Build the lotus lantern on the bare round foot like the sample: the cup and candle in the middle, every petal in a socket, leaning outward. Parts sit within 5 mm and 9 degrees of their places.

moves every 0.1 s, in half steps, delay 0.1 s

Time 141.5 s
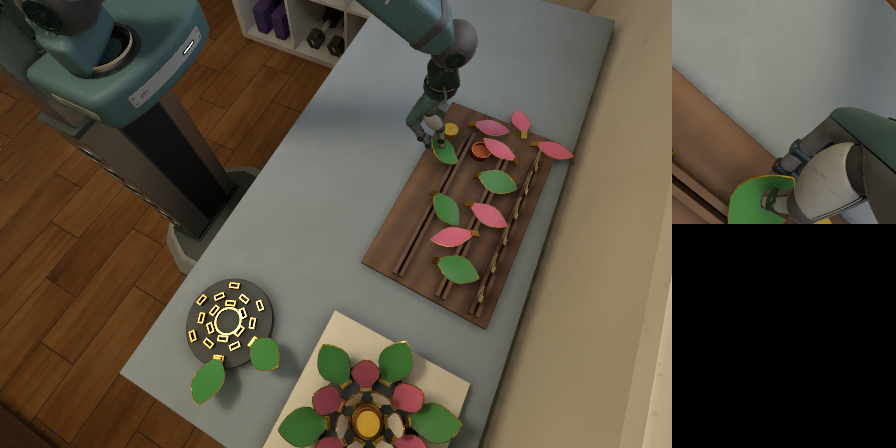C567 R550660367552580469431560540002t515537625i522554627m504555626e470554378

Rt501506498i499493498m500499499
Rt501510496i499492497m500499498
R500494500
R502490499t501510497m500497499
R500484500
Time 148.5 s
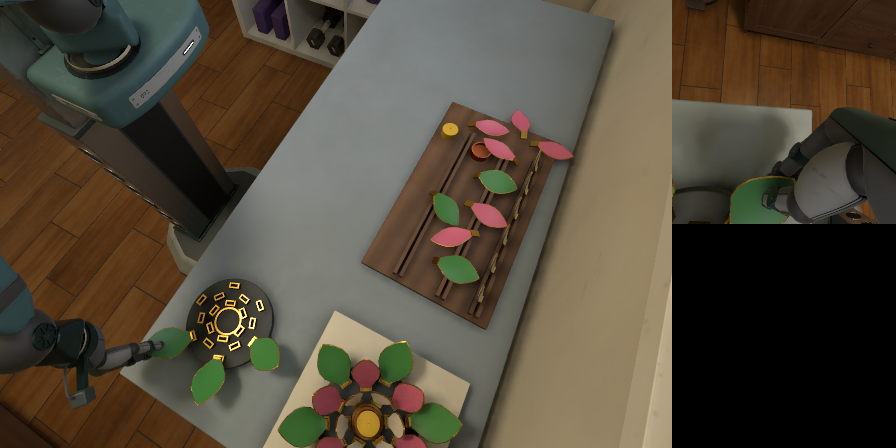C567 R410657257556580523426560470000t515538625i521552626m504554625e395530314

hold
hold
Rt501505498i500497499m500499499
Rt501500500i500501500m500500501
Rt500498500i500502500m500502500
Rt500497500i500508501m500505500
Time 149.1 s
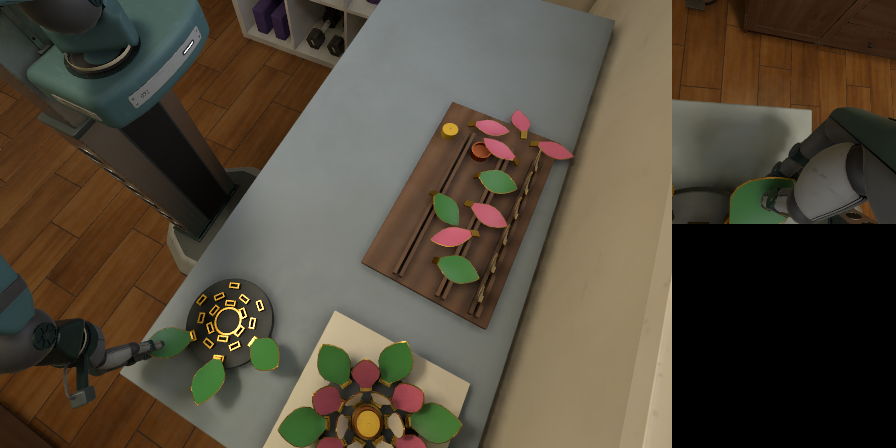C567 R410657257556580523426560470001t515537625i521552626m504554625e395530313

Rt500493500i500514501m500508500
Rt501494499i500515499m500506500
Rt501497499i500508498
Rt500501500i500501499
Rt500502500i500498500
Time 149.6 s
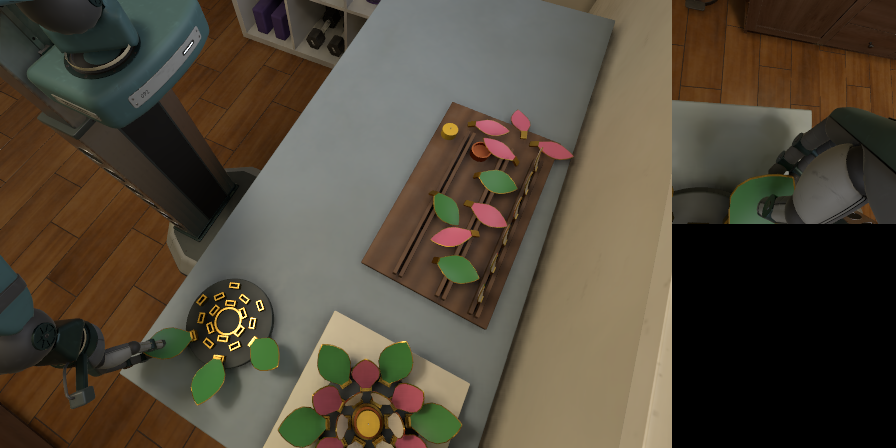C567 R410657257556580523426560470017t515530624i521564626m504561625e395530313

Ri500497500
R491494496t500499500i500500499m501502500
R474482489i500501500
R470464486500498500500t500493500i500507500m500508500
R482442491498494501500i500507500
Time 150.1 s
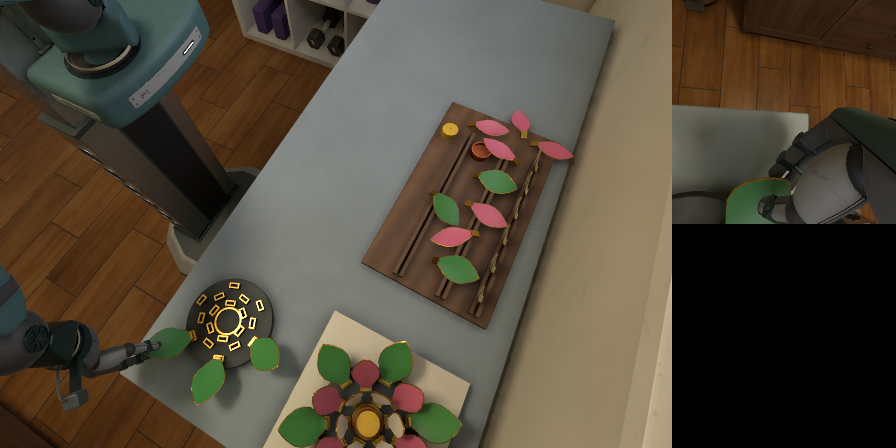C567 R407656256556580523426560470017t515531624i521562625m504563625e394530314

R520434508497482499500
R571442529496462500500m500502500
R611458544496446500500t500499500
R627470550496440500500
R629480550496438500500
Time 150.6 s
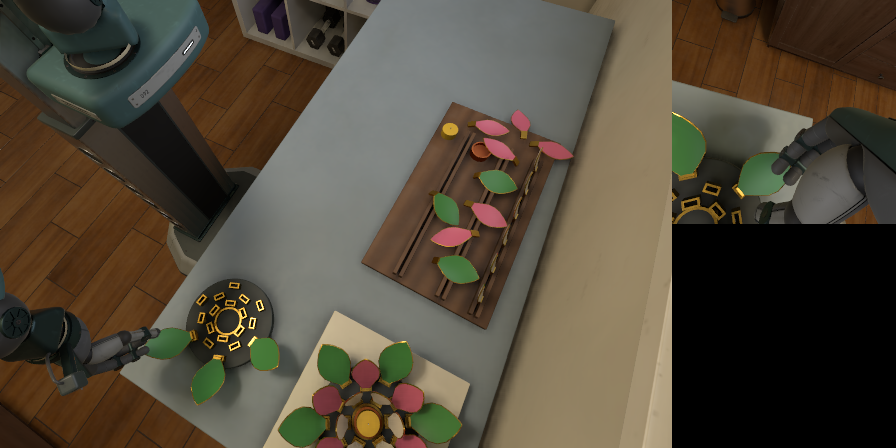C567 R418642261549581534436559451029t515525624i521569625m504569625e398520322

R630486552493436499500
R631492554493434499500
R631494554493434499500
R633496553493434499500
R635498552493436499500
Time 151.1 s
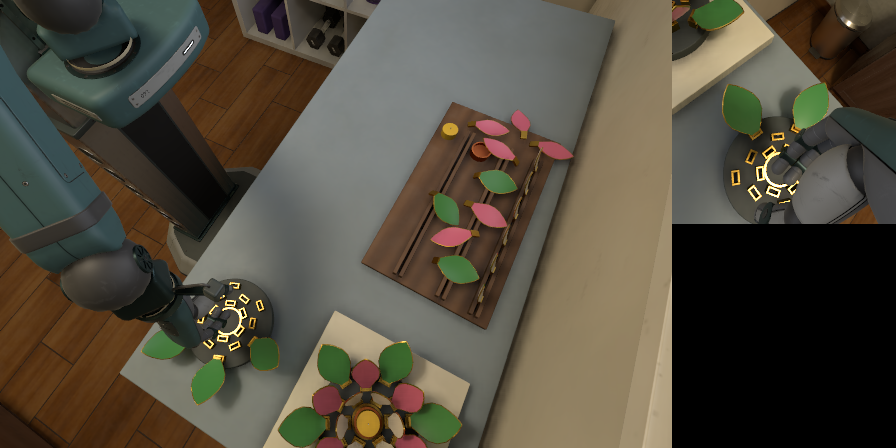C567 R450638276523583551475555420030t515525624i521569625m504569625e414517330

R636500554493436499500
R637502553493436499500
R637504553493436499500
R637506553492438497500
R637512551492440497500
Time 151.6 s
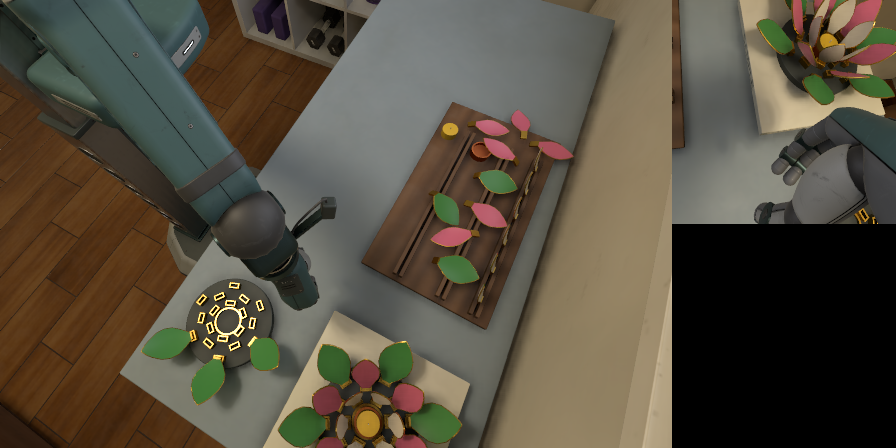C567 R484638289492586550525550417030t515525624i521569625m504569625e431522336

R636516549492442497500
R635524548492444497500
R633532549492446497500
R625548546492452497500
R612564539491458496500
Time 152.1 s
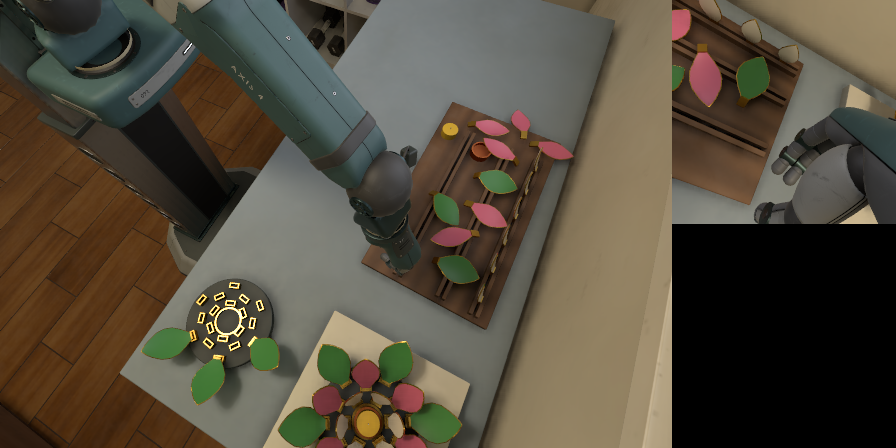C567 R518643302470589533565544439030t515525624i521569625m504569625e450536342

R584572529494468496500
R548566518496482497500
R520548508
R505524502499498498500
hold
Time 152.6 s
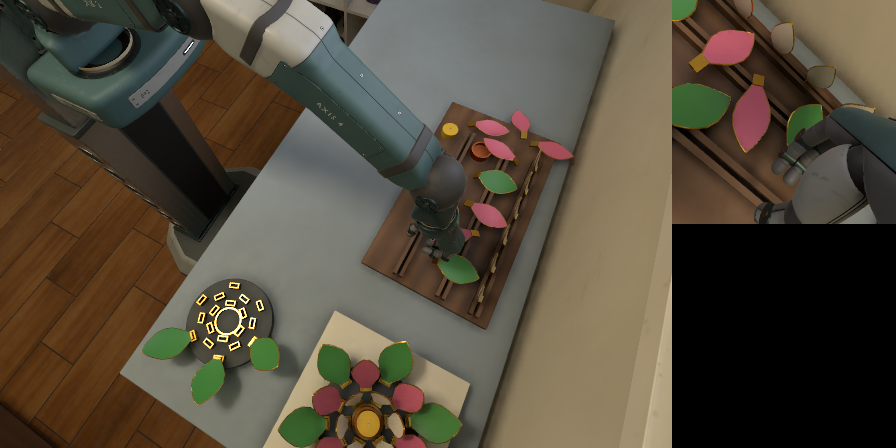C567 R536658308465591521579541454030t515525624i521569625m504569625e461557344

hold
hold
R498520501
R496538502
R491542505
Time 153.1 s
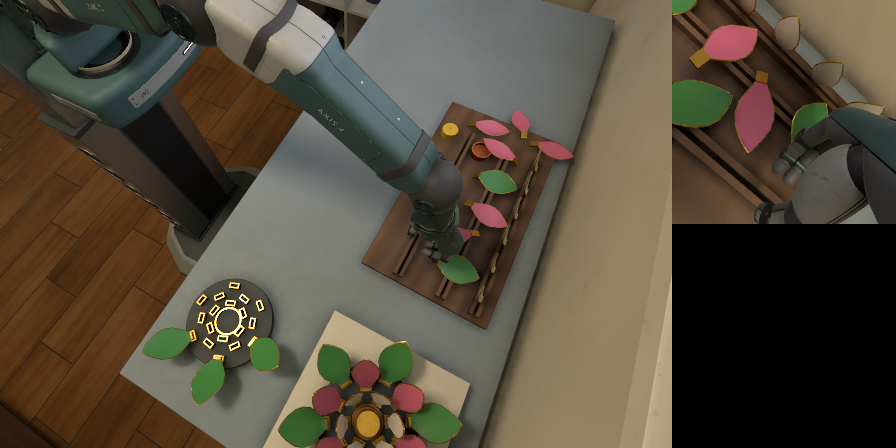C567 R536662308465591521579541455030t515525624i521569625m504569625e461558344

R485530506
R474518507
R468506508501502502500
R460500509503504505500i500499500
R454502510505508506500i500497500m500497499
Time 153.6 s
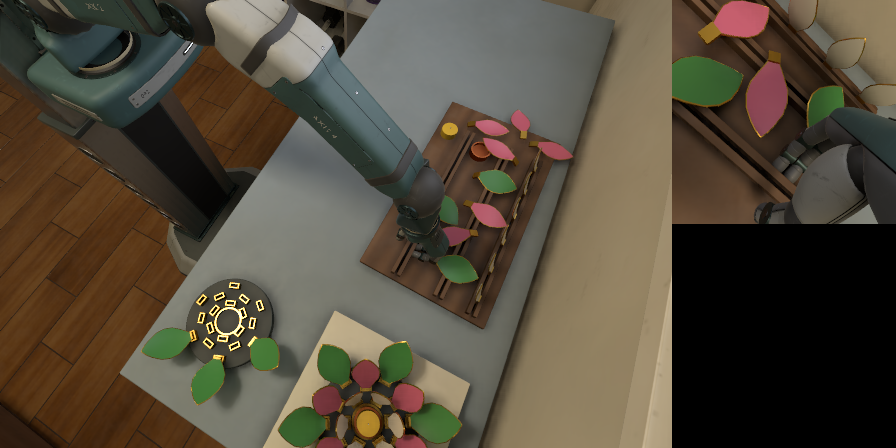C567 R531667310465591521579541454033t515525624i521572626m504572626e461557343

R454500508505510506500i500496500m500496499
R459500508505512506500
R460498509506514508500i500496500
R456500511507514510500m500496499
R457498513507512510500
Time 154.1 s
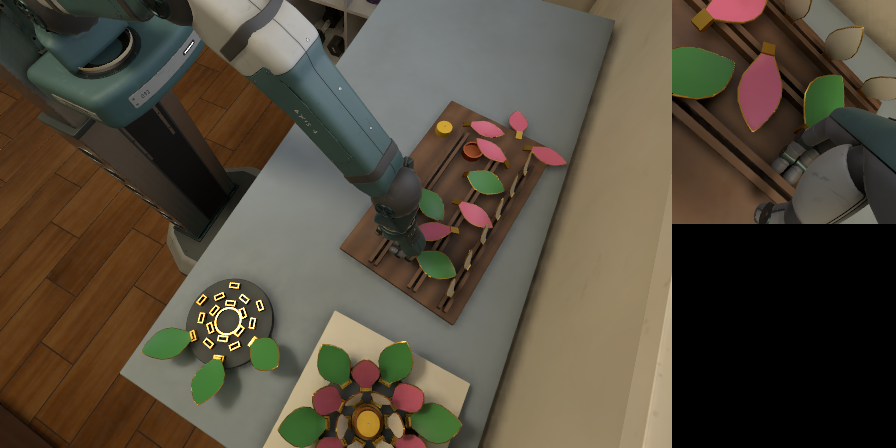C567 R519667313462588530571548448030t515525624i521570626m504570625e458551343

R460500514507512510500i499496499
R458500515507512510500
R461500516507514510500
R462500517508514512500i500497499m500497500
R465500516507512510500
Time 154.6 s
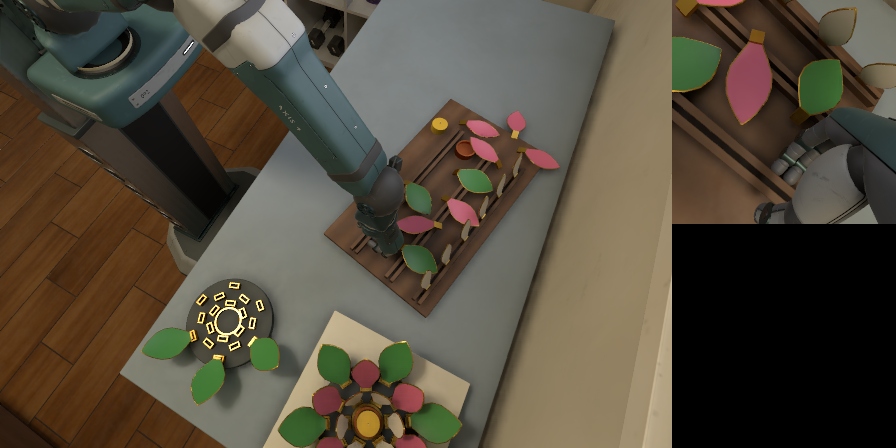C567 R509667316460583539560556444029t515525624i521568625m504569625e456546342

R478498509i500498499
R489500505502502504500
Ri500499499
Ri500499500
Rm500497499
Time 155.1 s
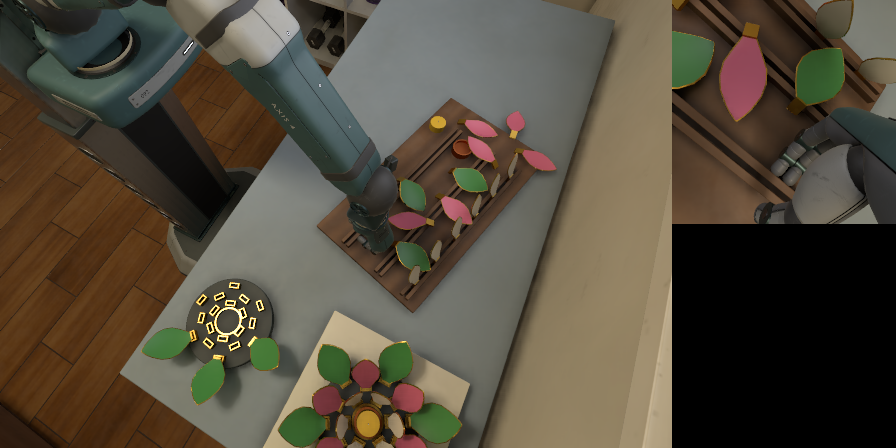C567 R505667318458580543556560443028t515525624i521567624m504569626e455545342

Ri500500501
R497500504i500501500
R485500514500504500500m500499499
R469500527500508500500i500502500
R455502539501508502500
R450500543501510502500m500498500
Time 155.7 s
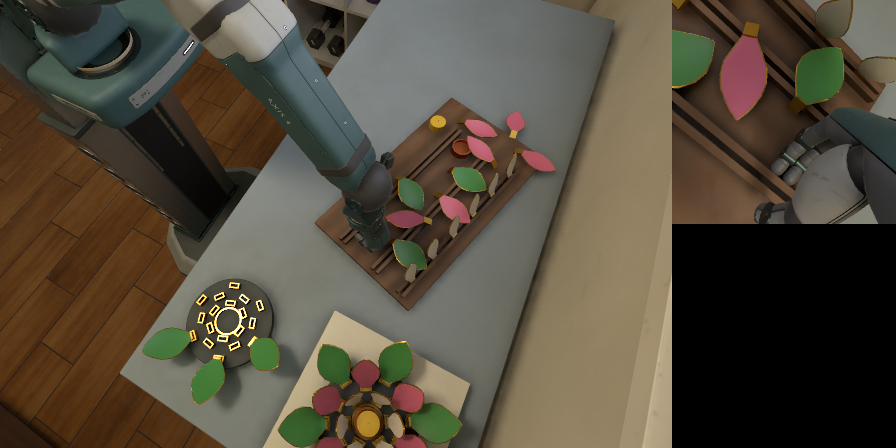C567 R503667321460580544555560441029t515525624i521569625m504569625e454542343

R453500544500512500500
R456500545500514500500
R457500547501514502500
R458500549501514502500
R459500551501514502500i500499500
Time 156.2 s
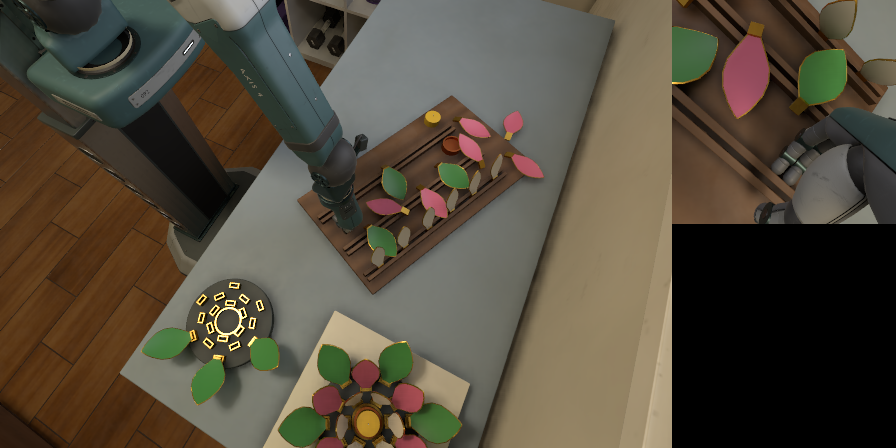C567 R491667332465580548548560436030t515525624i521570625m504570625e451533347

R459500552501514502500
R461500551501514502500
R463500551500516500500
R466500551500516500500
R467500553501514502500
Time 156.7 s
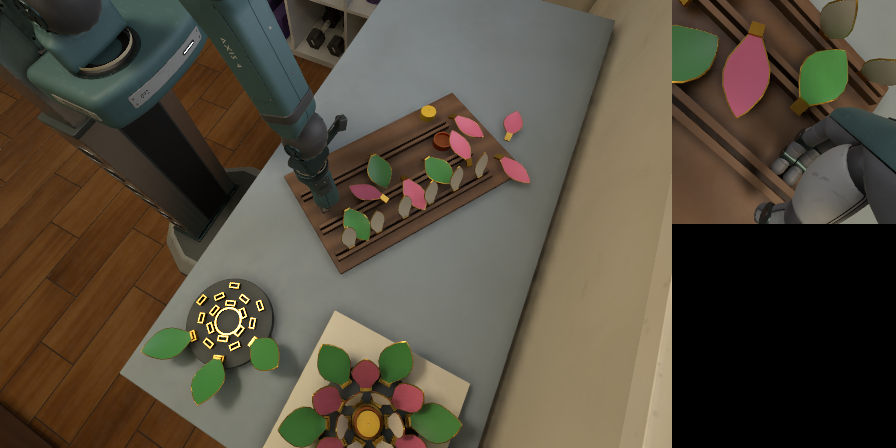C567 R481667345471580553539560430030t515525624i521570625m504569625e449527353

R468500555501514502500
R468500557500514500500
R471500558500514500500
R473500557501514502500
R473500557501514502500
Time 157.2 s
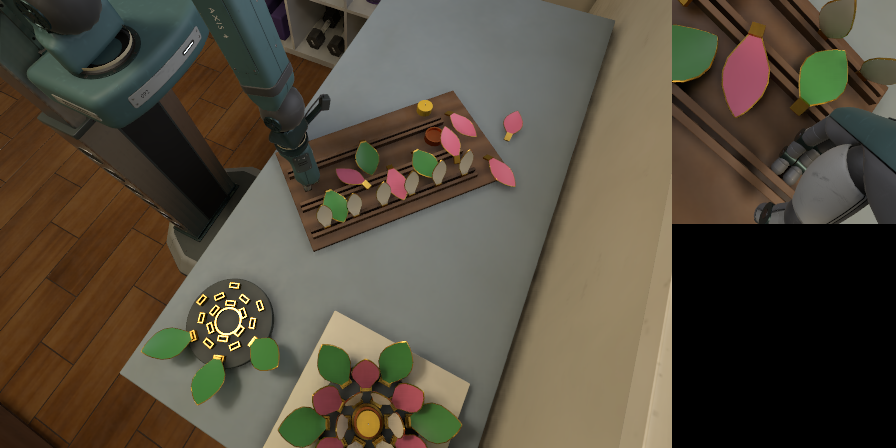C567 R473666360479580556529560425030t515525624i521570625m504570625e448523360

R476500558501514502500m500497500
R477500559500514500500i500498501
R479500560500514500500
R481500555500514500500
R484502548501512502500i500499499m500498499
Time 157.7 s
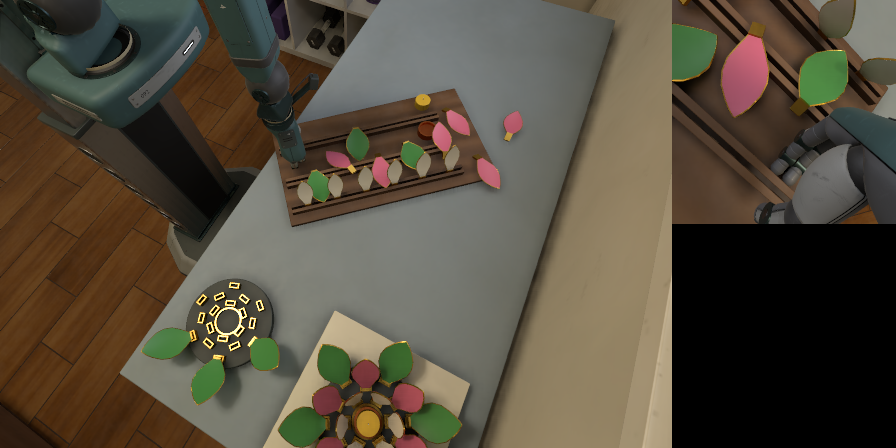C567 R467666375486580558519560422029t515525624i521569626m504569626e449520369

R489502531
R493500513500502500500
hold
R500500500
hold
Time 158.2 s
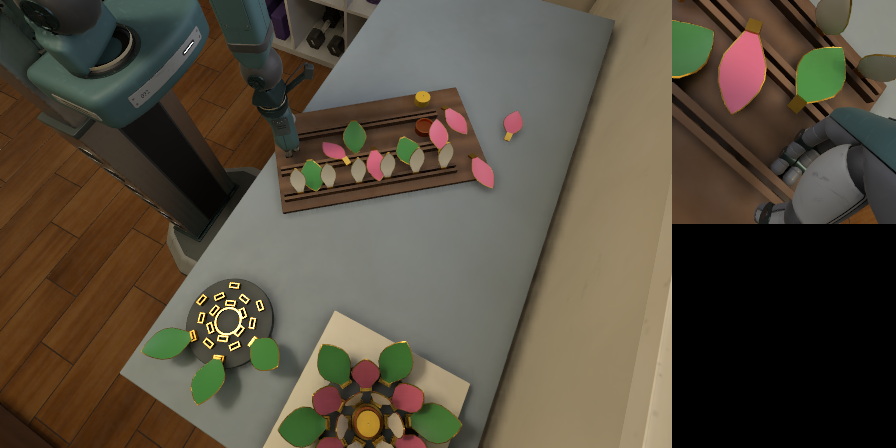C567 R464666382489580559515560421029t515525624i521569625m504569625e449520374

R502498499
R503480492
R504456487i500501500m500500499
R503430487i500501500m500502500
R504418495500494500500
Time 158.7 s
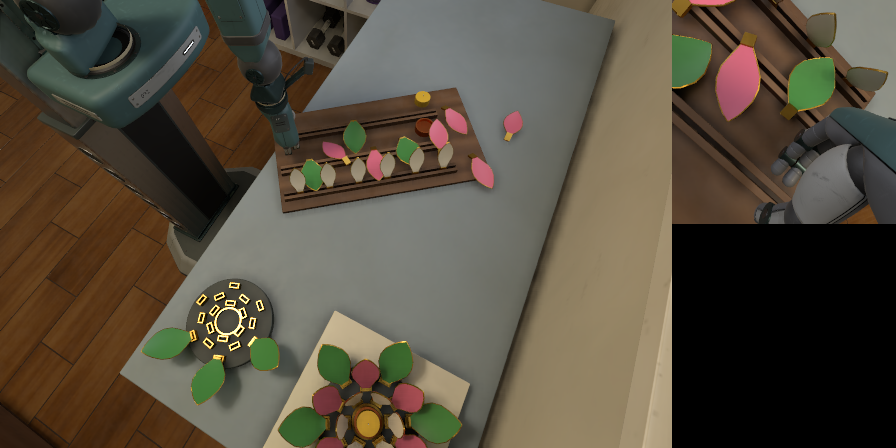C567 R465660380489580559515560421028t515525624i521569625m504567624e446516374

R527430518499462498500
R555452541498428496500
R572474553497408495500
R577486553496402493500
R580494551496402493500
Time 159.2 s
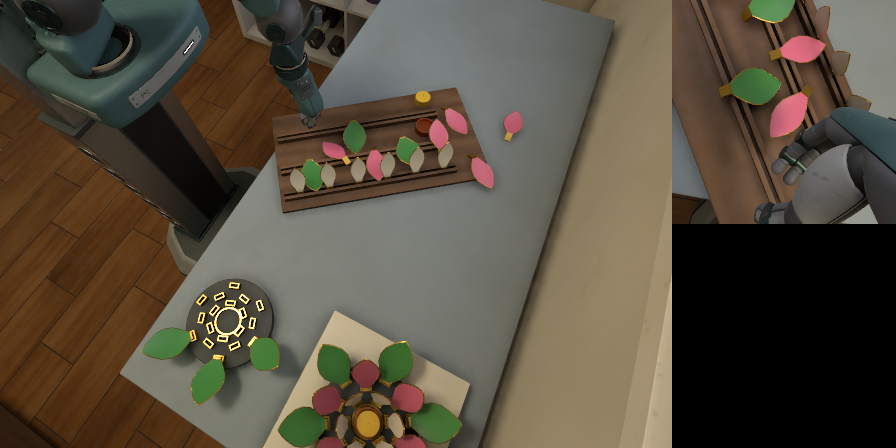C567 R476647387464581545555558440029t515525624i521569625m504569625e436508380

R584498549495402494500
R587500547494402492500
R591502545493402490500
R595502545493402490500
R602502544491402491500
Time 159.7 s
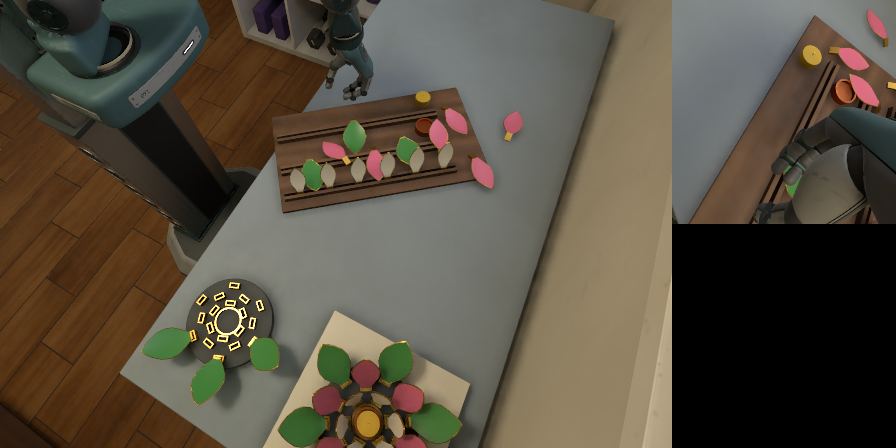C567 R498646398448586497585552505030t515525624i521569625m504569625e445515388

R608504543490402489500
R611506544489402488500
R613508545487404489500
R615510544487408489500
R615516544487412489500
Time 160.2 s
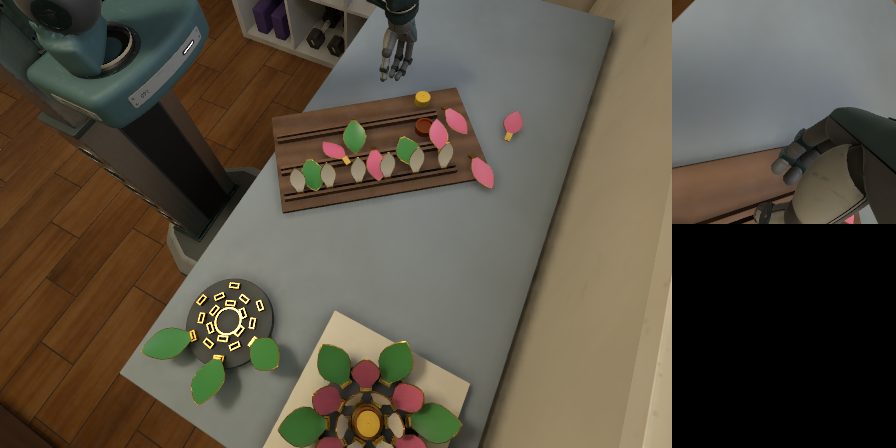C567 R528647408480586453555549567030t515525624i521569625m504569625e457530396

R613520545486416487500
R607532542487422489500
R596542538487432489500
R566546527491452491500
R534544514495474496500
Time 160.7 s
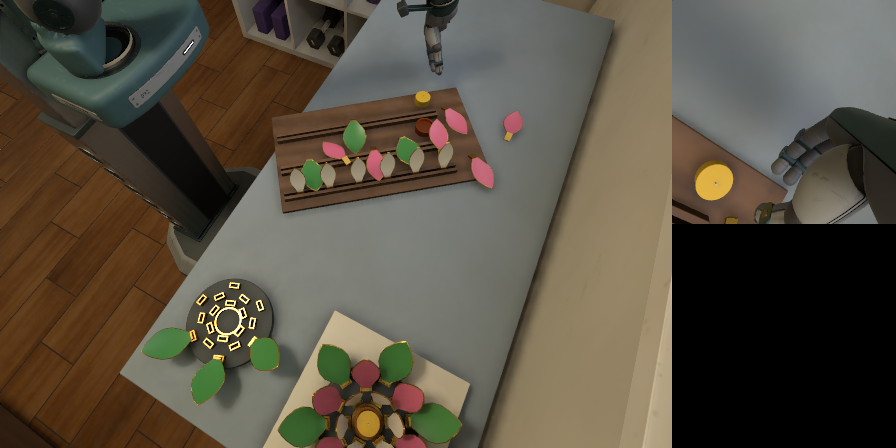C567 R557655420524580445505556583030t515525624i521569625m504569625e468556404

R513528504498490496500
hold
hold
hold
R500520496
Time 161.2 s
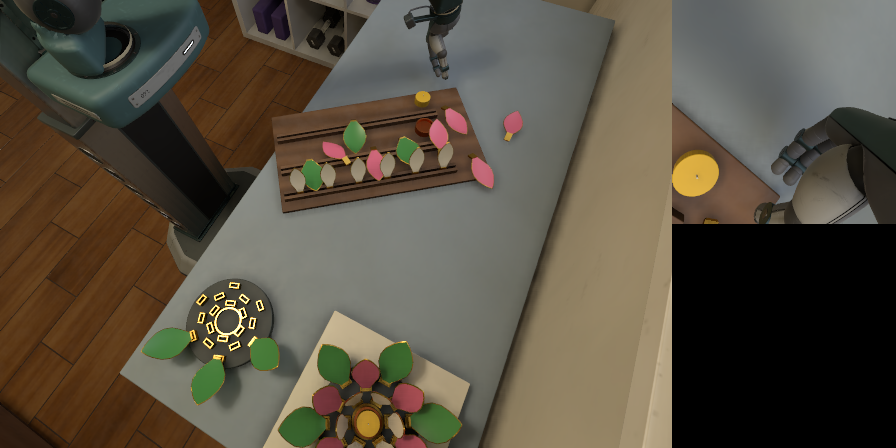C567 R560660421530579446500557582030t515525624i521569625m504569625e470566405

R499538494
R499544489
R502536486500502500500
R505522475500504500500
R509508464500506500500
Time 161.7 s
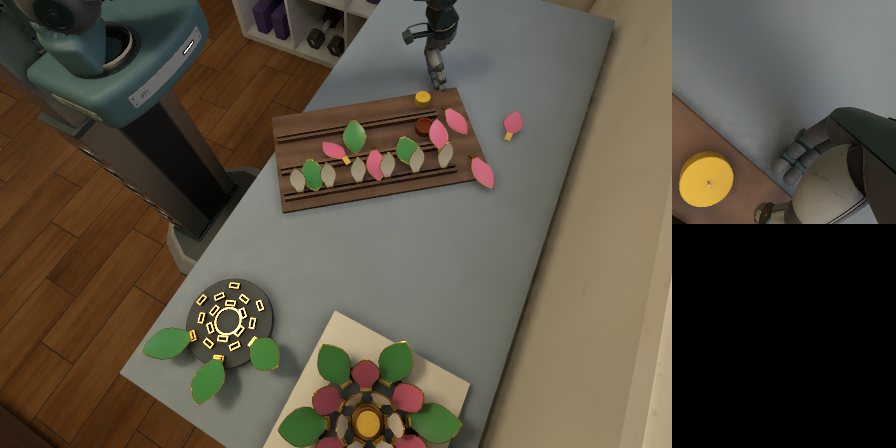C567 R560669418529579445501557582030t515525624i521569625m504569625e471571404

R511498456500508500500
R512500449500510500500m500498500
R512502444500512500500i500498500
R511502447500512500500m500497500
R508500446500512500500i500497500
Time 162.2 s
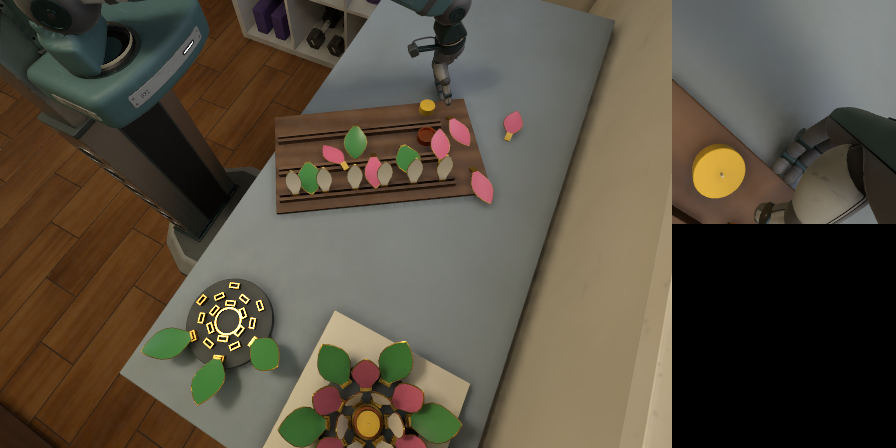C567 R563669407524579443508556582031t515525624i521571626m504571625e472574399

R508500446500512500500
R508500446500512500500
R508500446500510500500
R506500445500510500500m500498500
R504500446500512500500i500498499
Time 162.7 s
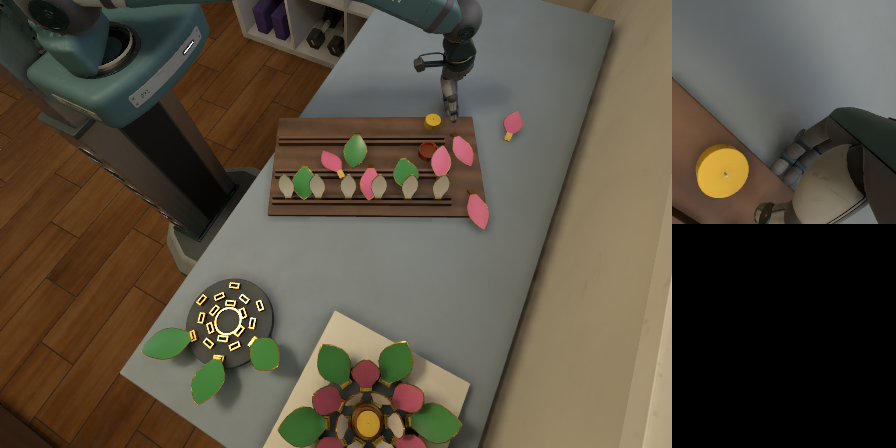C567 R565669394519579442516556581030t515525624i521570626m504570626e473576392

R503500445500512500500
R502500447500510500500
R501500445500512500500m501498499
R501500445500512500500
R500500448500510500500
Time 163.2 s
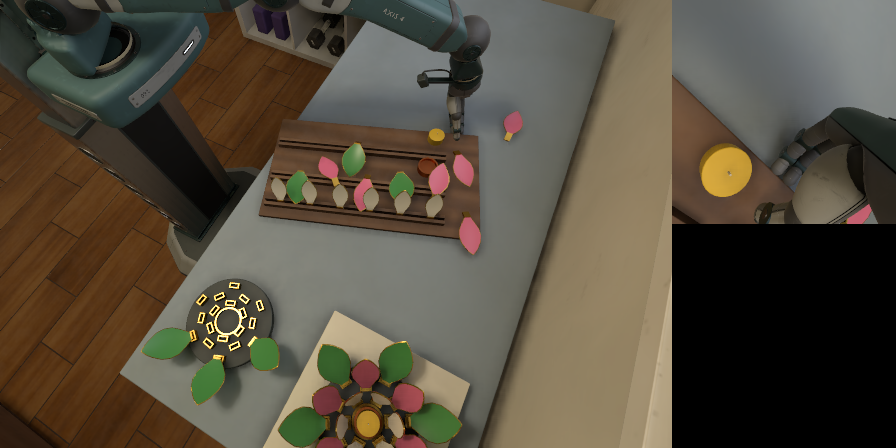C567 R566669380512580441525555580029t515525624i521569625m504569626e474578386

R500498457500508500500
R500486478500506500500
R501470502
R501450511500500500500i500498500
R501440511i500501500m499501500
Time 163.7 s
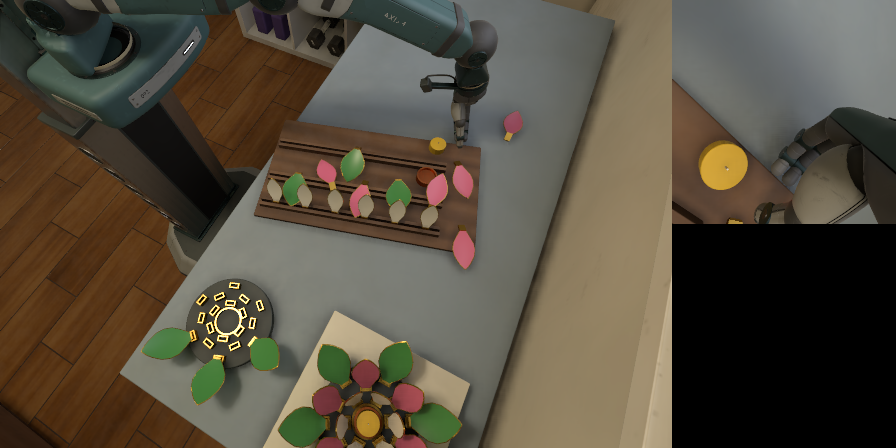C567 R566665374509580441529555578028t515525624i521568625m505568625e474576382

R501444506
R502456504
R501476502
hold
hold
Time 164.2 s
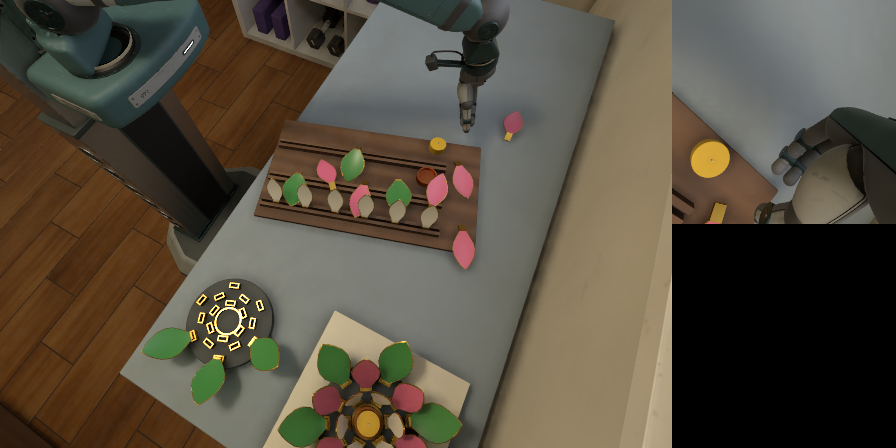C567 R567654376509580441528555579029t515525624i521569625m504569625e473567383

hold
Rt500496501i499506502m500497498
Rt500485502i498517503m501484487
Rt500472501i496528501m502476469
Rt500468498i495530497m502478460
Rt500476497m501491467
Rm501500480
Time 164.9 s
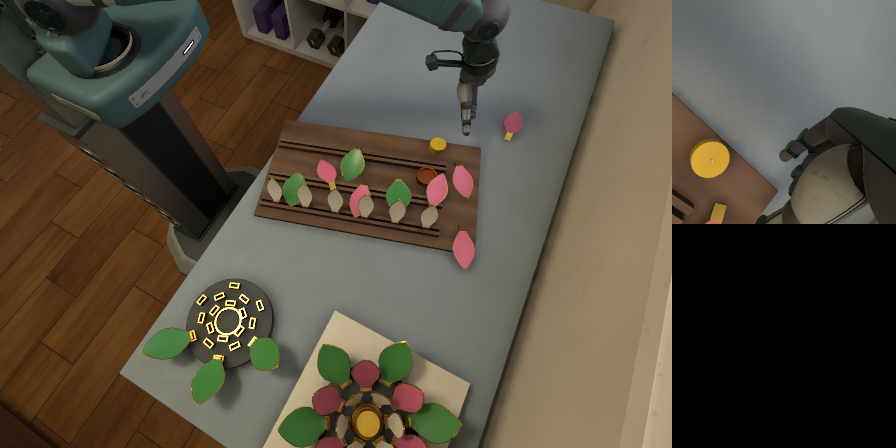C567 R567654376509580441528555579055t515500626i517596627m505545596e473567383

Rm500500490
hold
R498498496500504500500t501505501i500495501
R490490480505520497500t501511501i500488501m500500499
R482482460508540494500t501515501i500487501
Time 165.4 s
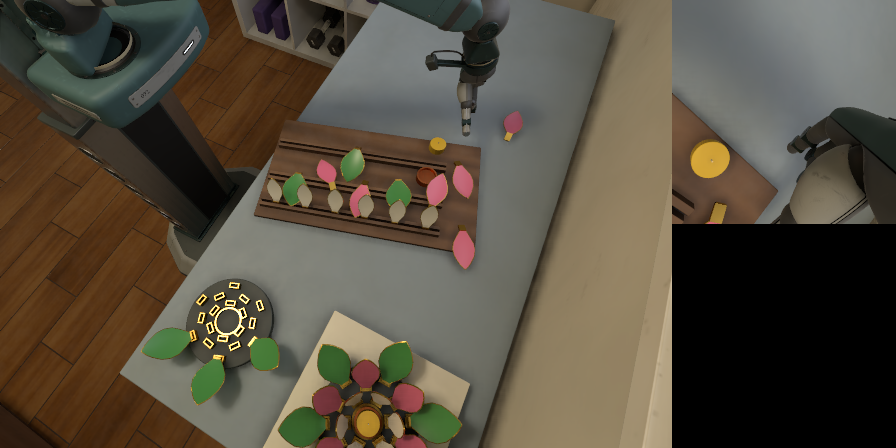C567 R566654376509580441529555578070t515489623i515604624m506543575e473567383

R472482436515566490500t500513497i500491499
R463490415521588485500t500511491i500491490
R462496405525598483500t500513483i500488483
R465498401527600482500t500510485i500489483
R469500401528600481500t500511490i501490490
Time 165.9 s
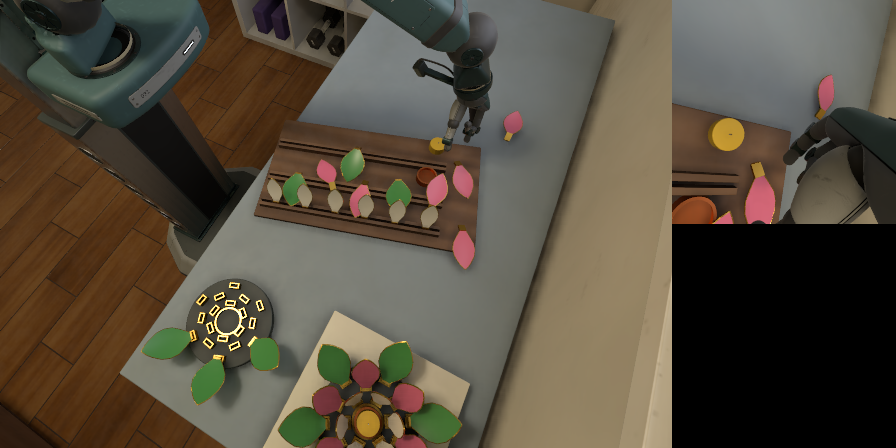C567 R558651358484589457577539551038t516510617i516583617m506544574e469552373

R472506397529598478500t501511496i502490497
R476518393528596476500t501510499i501490500
R479534398528588476500t500503499i500495500
R487546426520562483500i500496500
R492548459511534490500i500498500
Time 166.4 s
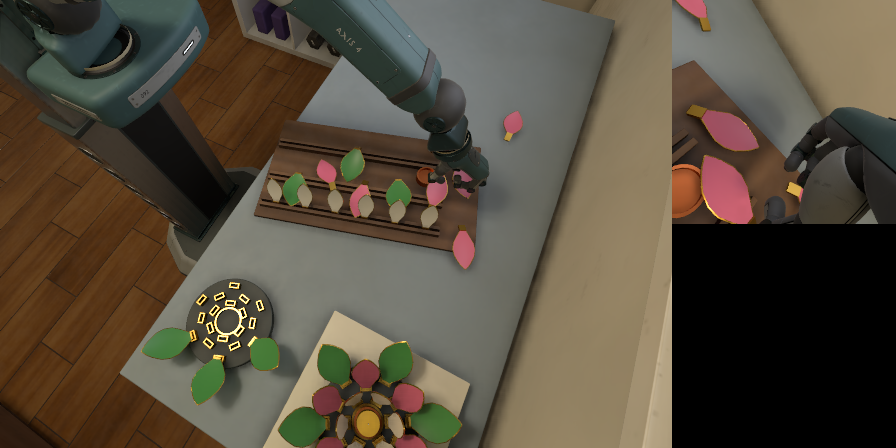C567 R552655333483598500596517476016t517525607i517568608m506544574e464547359

R498532483504514495500t500501500
Rt501503500
R499500498t501502500
Ri500497499m500500499
R498502501t500501500i500499500m500500499
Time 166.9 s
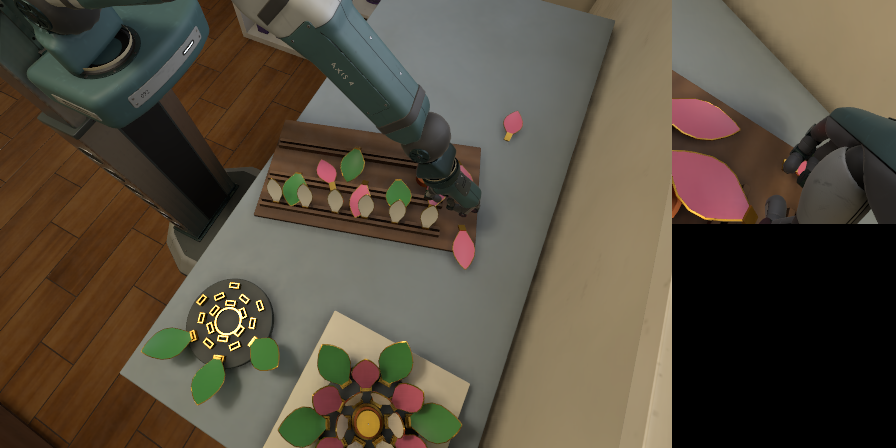C567 R551662328488599508591514462015t517525606i517567608m506544574e464552355

R486512507499498503500t500502500i500498499
R473524514i500501500m500500501
R472532515499498503500m500500501
R479534511
R488532506500498500500
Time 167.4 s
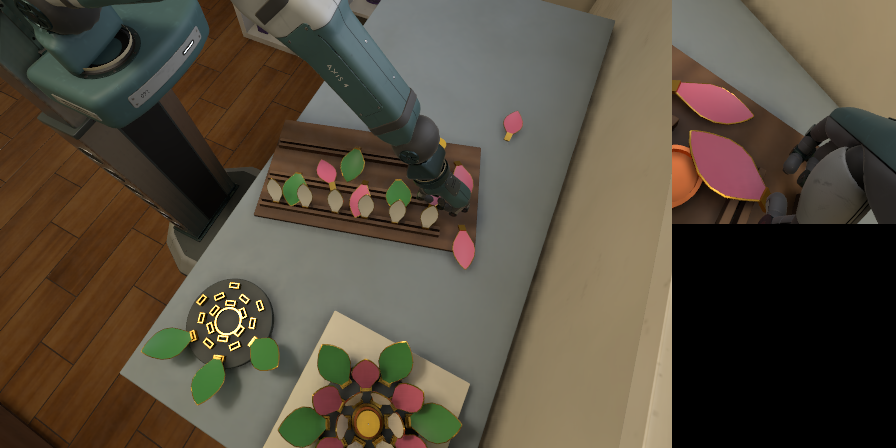C567 R547667330486599508592515463012t517527606i517566607m506543574e464551356

R496526505
R500516500
hold
hold
hold
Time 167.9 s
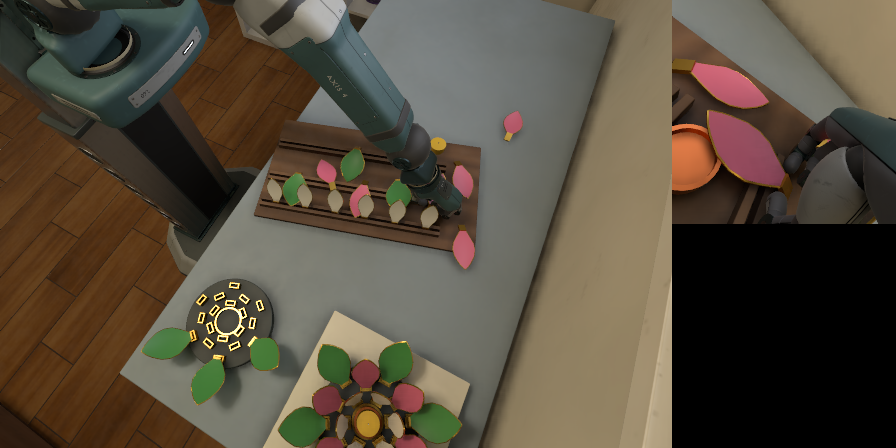C567 R545672331486599507592515464012t517528606i517566608m506543574e465554356

Rt500505500i500495500
hold
R500500500
Ri500495500
Ri500495500
Rt500498501
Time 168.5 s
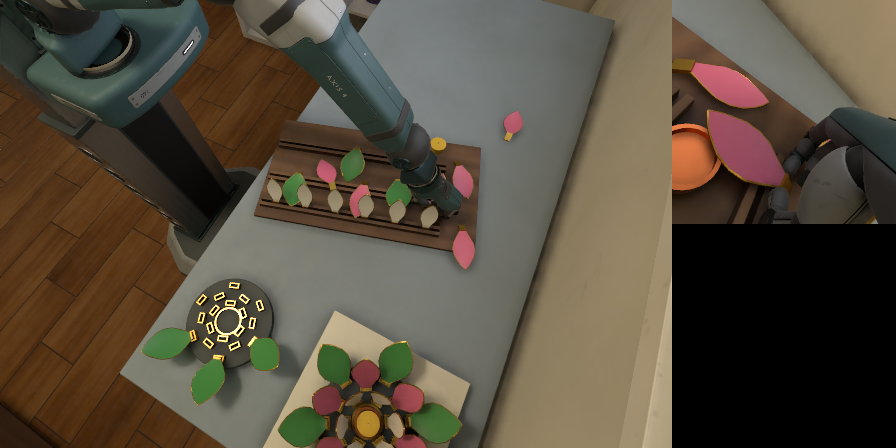C567 R545672331486599507592515464005t517532606i518561608m506543574e465554356

Ri500499500
Rt500501500i500498499m500500499
Rt501504499i501496498m500500497
Rt501505498i501495497
R500500500m500500497
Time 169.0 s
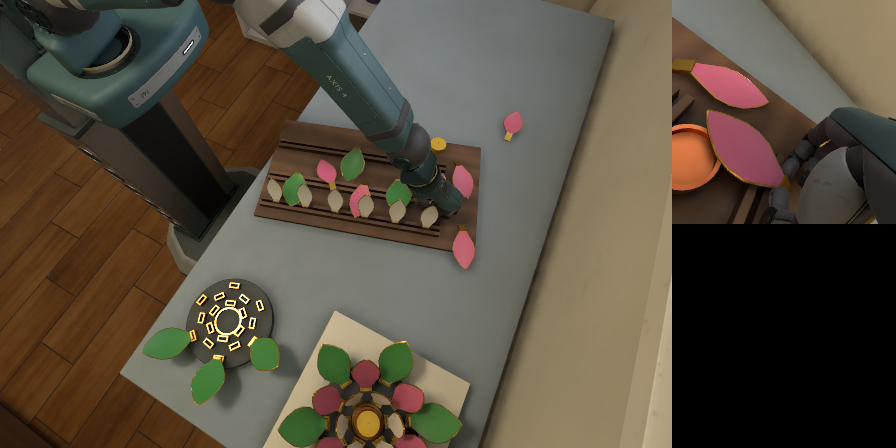C567 R545672331486599507592515464003t518533606i518558608m506543573e465554356

R500496500t500505498i501494497m500500497
R500488500m500500497
R500480500m500500497
R500474500m500500497
R500468500
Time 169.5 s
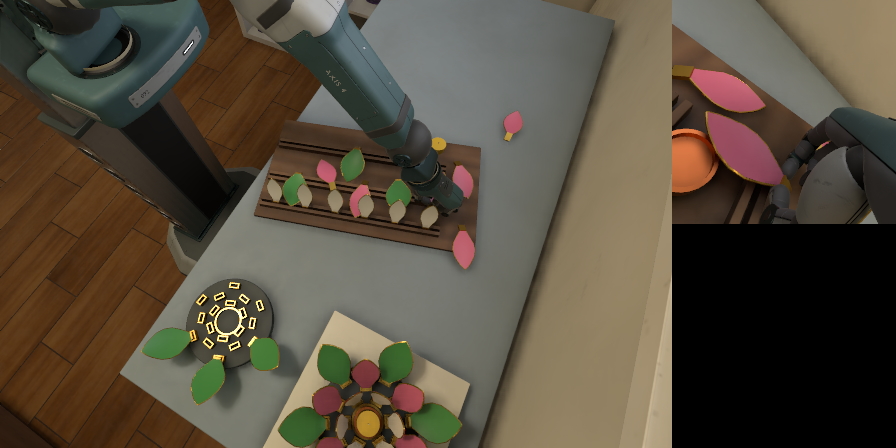C567 R545669331486599507592515464002t518534605i518558608m506544568e465552356

R500470500t500502499i501496498m500500497
Rt500501500i501497499
Rm500501499
Ri500497499
Rm500500501
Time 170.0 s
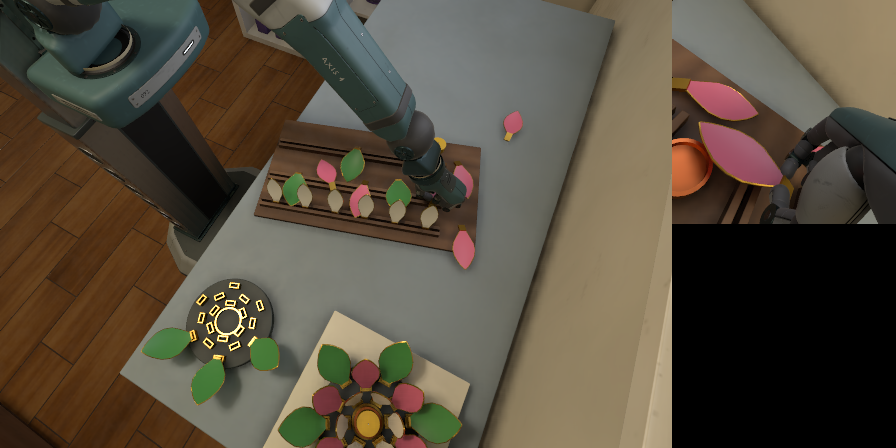C567 R545665331486599507592515464002t518534606i519558608m506544565e463548356

R494494505500498500500
R484484513498496496500
R471480526495494494500
R456484541494490492500
R447492550493488490500
